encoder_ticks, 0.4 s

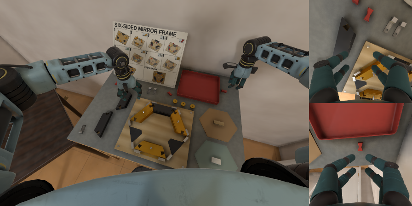R joints 88 59 -105 65 89 -78 33, 521 -486 78, -6 -13 -99, 90 -43 0, 22, tips 19 -19 131, 19 19 131, -19 19 131, -19 -19 131. L joints 85 27 -99 85 -89 76 -32, 496 79 79, -5 -8 -100, 2 -100 8, 55, tips 19 35 131, 19 -35 131, -19 -36 131, -19 36 131. Torso joints 752. Base. Head -5 58. Camera 123 -8 588, 53 -5 -85, -9 -100 0
3048,2715,854,2782,3064,1156,2419,22,19,-19,131,19,19,131,-19,19,131,-19,-19,131,3011,2359,926,3016,1036,2916,1689,55,19,35,131,19,-35,131,-19,-36,131,-19,36,131,752,0,0,2048,1990,2708

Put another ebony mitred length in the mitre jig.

3048,2715,854,2781,3064,1157,2418,22,19,-19,131,19,19,131,-19,19,131,-19,-19,131,2968,2419,923,2970,1027,2869,1328,55,19,35,131,19,-36,131,-19,-36,131,-19,36,131,752,0,0,2048,1991,2708
